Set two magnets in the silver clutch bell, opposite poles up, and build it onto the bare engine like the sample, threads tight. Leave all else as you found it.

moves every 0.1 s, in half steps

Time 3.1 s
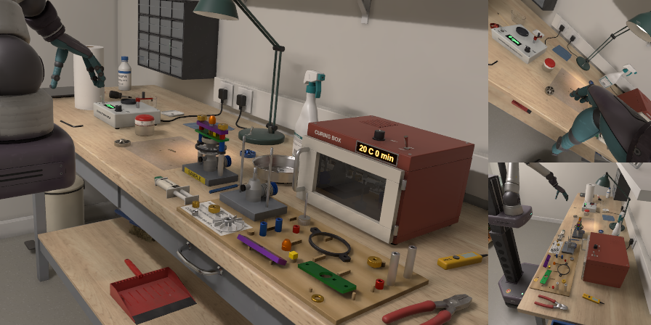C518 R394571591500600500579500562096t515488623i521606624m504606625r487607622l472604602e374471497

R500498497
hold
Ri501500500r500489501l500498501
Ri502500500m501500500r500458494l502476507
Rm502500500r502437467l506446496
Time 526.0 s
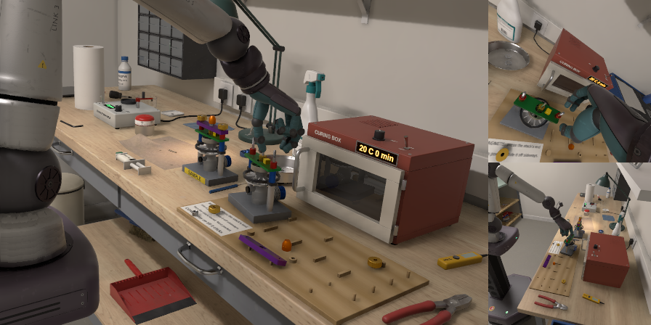C518 R521578497501600502593499535033t515523624i524571625m506571625r490540564l479539559e436486433

R482452373499474501500l500500501
R477478347497466500500
R474498338497464500500
R475534351497468500500
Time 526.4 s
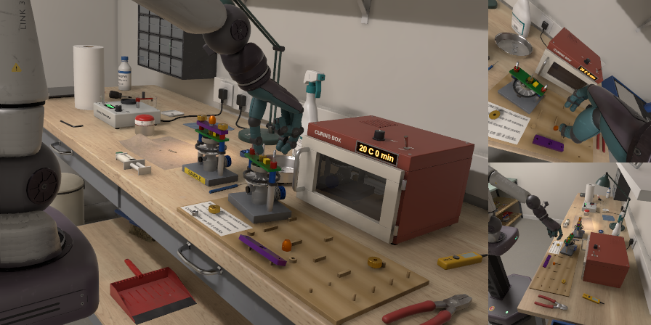C518 R518573473500600501586499551034t515522624i524572625m506572625r490540565l479539560e429484414

R479568376497474500500
R485598417
R493610452499490499500
R496614477
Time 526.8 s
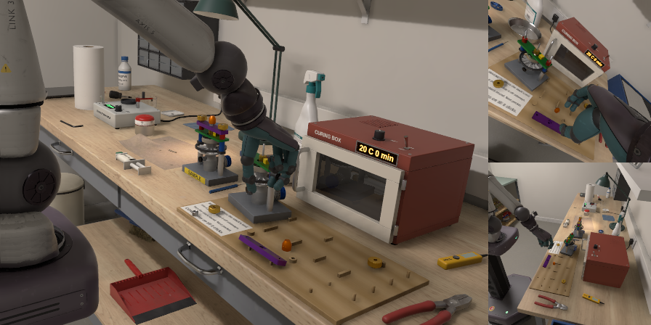C518 R515587460500600501581500559034t515522624i524572625m506572625r490540565l479539560e428484413

R501610487
R503602491
R501582493
R500560494500502500500
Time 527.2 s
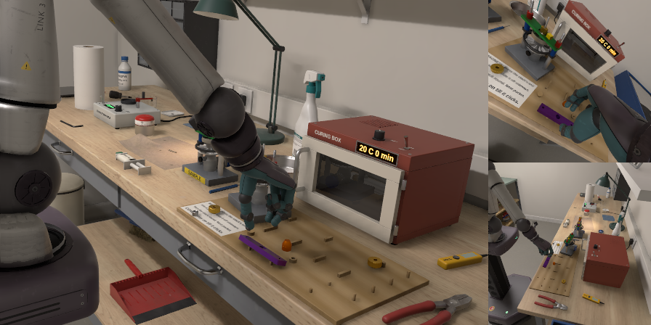C518 R516603459500600500580500560034t515522624i524572625m506572625r490540565l479539560e439485424

R498534496
hold
R500506497
hold
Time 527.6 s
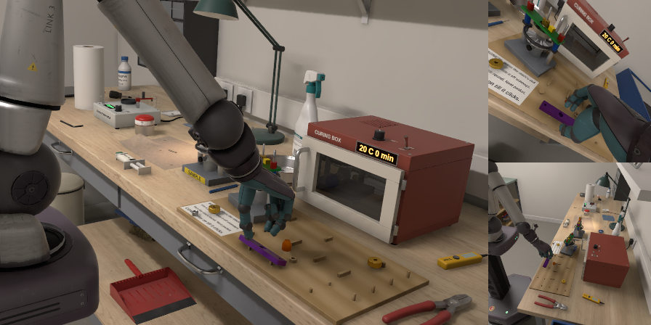C518 R516606459500600500581500559034t515522624i524572625m506572625r490540565l479539560e442486426

hold
hold
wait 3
R499498501
hold
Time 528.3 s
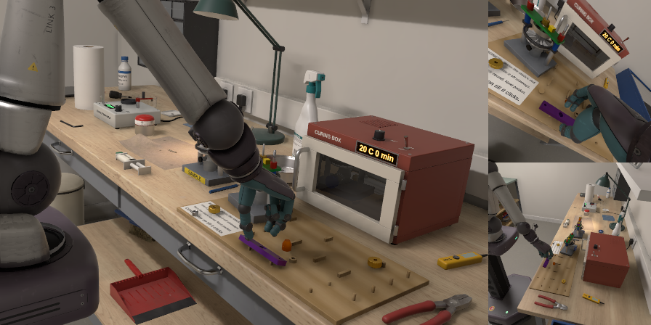C518 R516606459500600500581500559034t515522624i524572625m506572625r490540565l479539560e443486426

hold
hold
R499500501t500501500i500499500m500499500e497502509
R499506510496500507500t500503500i500498500m500498500
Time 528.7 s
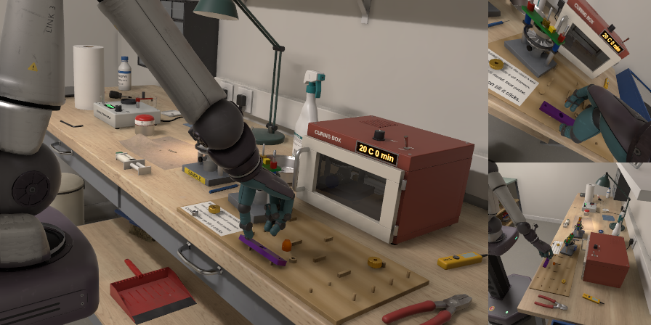C518 R516606459500600500581500559033t515523624i524571625m506571625r490540565l479539560e442486426

R499514518492500512500t500508499i500496499m500496499r500500499l500500498
R499520524488500516500t500503500i500498500m500499500r500500501l501500500
R499526524486500517500t500499500
R498528520488500516500l500500501
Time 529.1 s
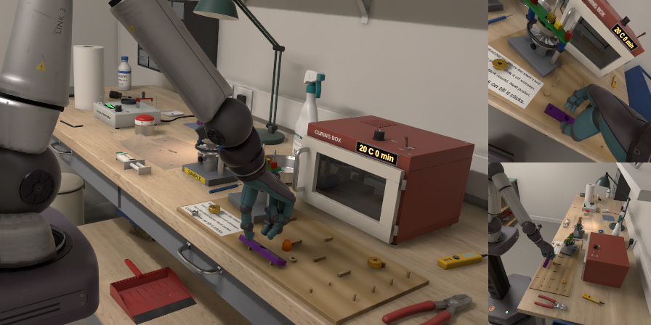C518 R515610463491599494580510559028t515526624i524569625m506569625r490540566l479539559e444487433

R496528516491500513500i500501500
R497528509
R497524503496500504500
R496518499
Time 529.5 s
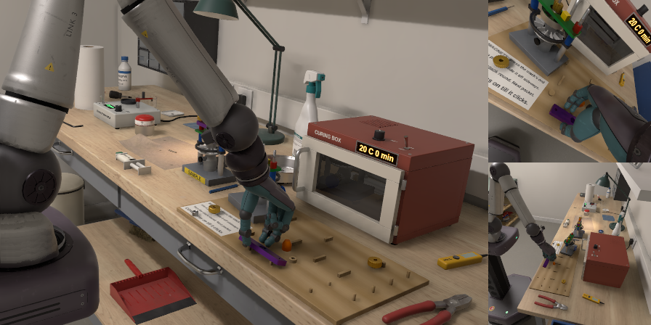C518 R515614465487599490579517558030t515525624i524570625m506569625r490540566l479539560e447490439

hold
hold
hold
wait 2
Rt500504500i500496500m500495500
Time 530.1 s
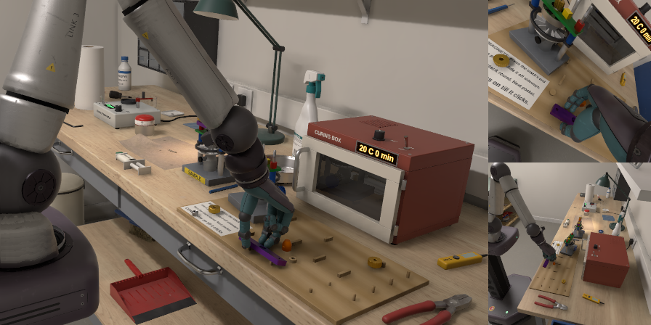C518 R515615465487599490580517558030t515525624i524570625m506569625r490540566l479539560e448490440

hold
Rt500504500i500495500m500495500
Rt500503500i500495500
Rt500499500i500495500m500500499
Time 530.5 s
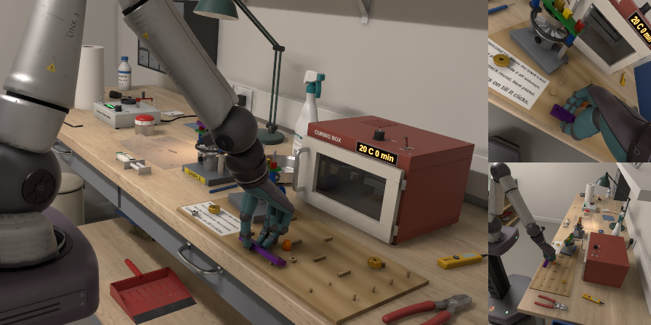C518 R515615465487599490580517558022t515528624i524565626m506565626r490540566l479539560e448490440

Rt499500500i500499500m500499500
Rt500506499i499497499m500496499r500500499l500500499
Rt501512497i499495498m500494498r500500497l500500497
Rt502515496i499493498m500493497l501500497
R500500497r500500497
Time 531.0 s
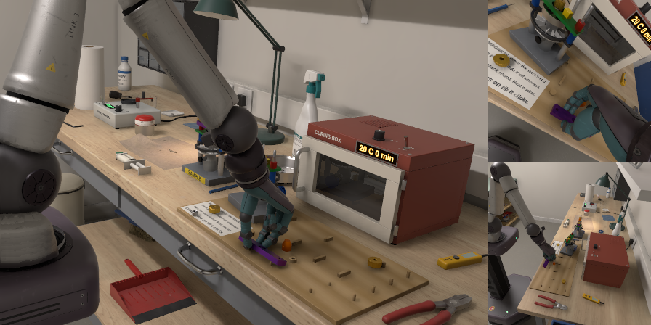C518 R514615465487599490579517558020t515530624i524564625m507564625r491540564l479539557e448490440

R500494497i499493498m499492497r500500497l501501498
R500484497l501500498
R500474497r499500497l500500498
R499468499t501511497i500495499m500495499l500500498
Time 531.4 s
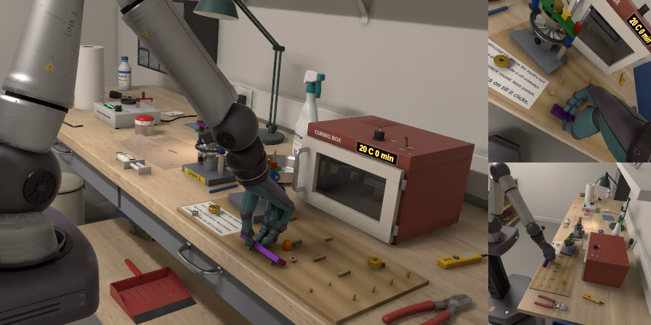C518 R514613465486599490579517558015t516532624i523561624m506563625r490540561l479540555e446490440

R500466500t501510497i500496499m500493497r500500497l500500498
R499468499
R499474499t501510497i499495499m500491497r500501498l500501498
hold
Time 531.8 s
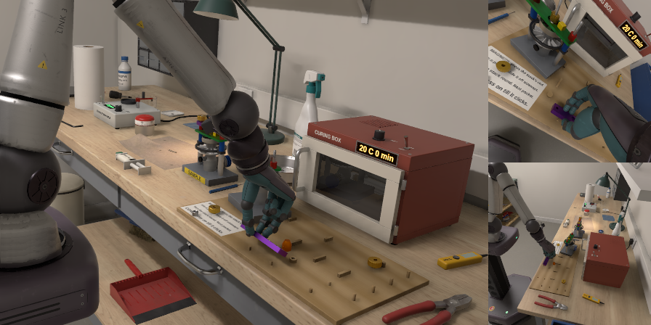C518 R514608465487599490579517558015t515533623i524561625m506564626r490540558l479540552e443488438

R500492497
R500496497t500511497m499490496r500501499l500501499
hold
hold
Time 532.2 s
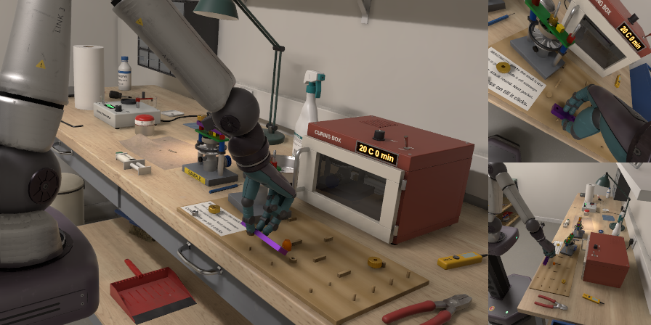C518 R514607465486599490580517558014t515533623i523561625m506563626r490541557l478541551e442488438

Rr499501499
hold
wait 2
R511498486504500496500
R523498472507500490500
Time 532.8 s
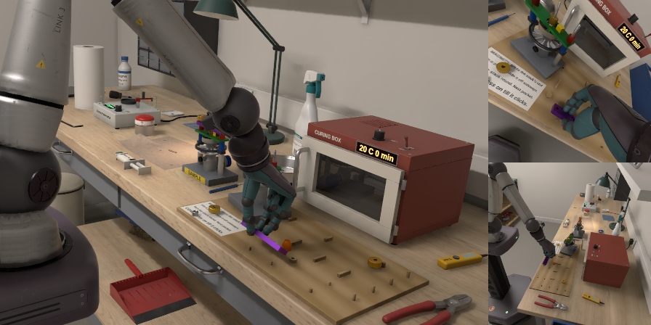C518 R515607465487599490579516559014t515533624i523561625m506563626r490542556l478542551e442488437

R535498459509500484500
R542496452512500481500
R545496449512500478500
R546498448512500478500
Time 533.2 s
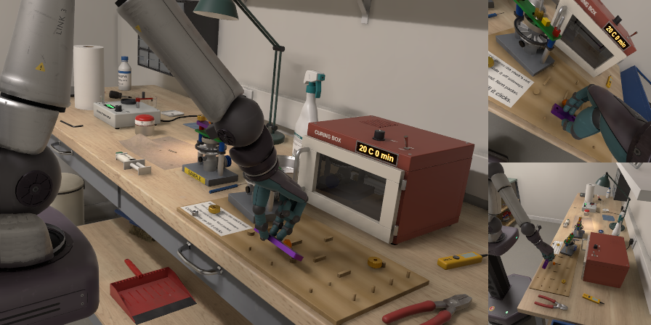C518 R521607458496600496580506559014t515533624i523561625m506563626r490542556l478542551e447487431

R549498453513500477500
R552500459513500474500
R554502471513500474500
R555504483513502474500
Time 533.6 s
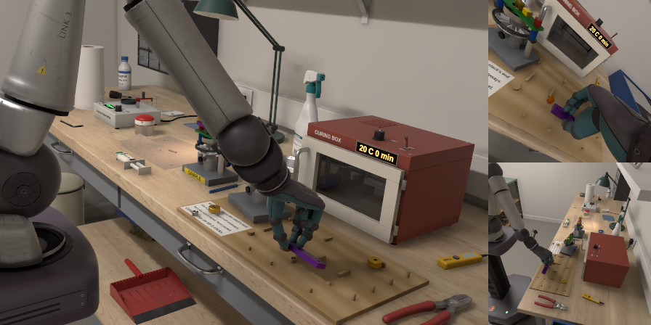C518 R530608452508600504580491559014t515533624i523561625m506563626r490542556l478542551e453488428

R554504495513502474500
R551506507513500474500
R550508514512500476500
R546510518512500478500
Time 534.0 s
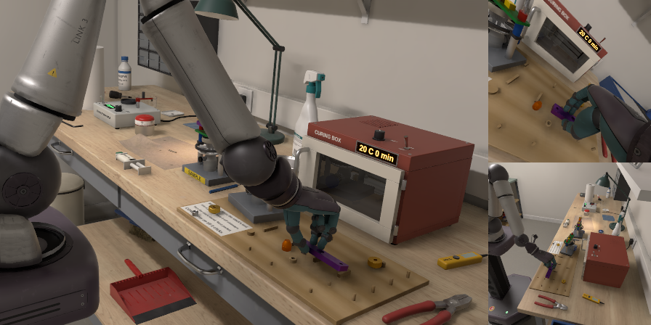C518 R539609453521597511578476558014t515533624i523561625m506563626r490542556l478542551e460492433

R534514513508502483500
R521518506
R510518504503500494500m500490495r500501500
R504518501
